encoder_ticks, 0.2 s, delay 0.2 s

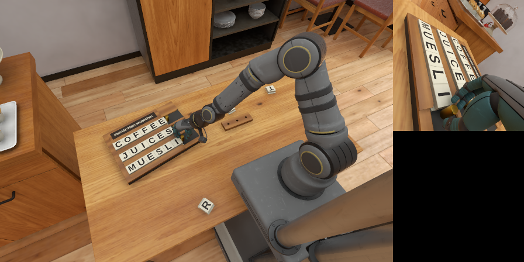R joints -3 38 30 121 10 -11 -36, 413 271 46, 2 3 -100, 67 74 4, 25, tips 12 21 105, 20 59 106, 5 58 105. Torso joints 594. Base. Camera -30 415 794, 50 -23 -84, -42 -91 0
2014,2481,2395,3422,2157,1921,1640,25,12,21,105,20,59,106,5,58,105,594,0,0,2048

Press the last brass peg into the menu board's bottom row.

2020,2451,2402,3430,2162,1940,1646,45,13,8,105,20,70,106,5,71,105,594,0,0,2048
